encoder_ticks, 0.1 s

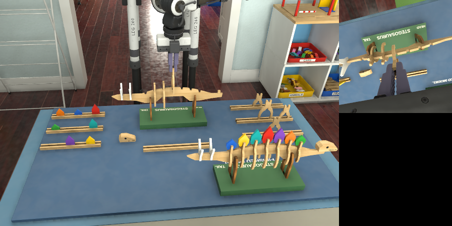R joints -65 106 83 126 73 86 117, 619 -4 243, 0 0 -100, -2 100 0, 5. Torso joints 660. Base. Camera 1569 -99 739, -81 7 -59, 8 100 1
1313,3250,2997,3483,2884,3029,3382,5,660,0,0,2048

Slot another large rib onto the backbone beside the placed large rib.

1319,3230,3037,3494,2924,3006,3375,0,660,0,0,2048
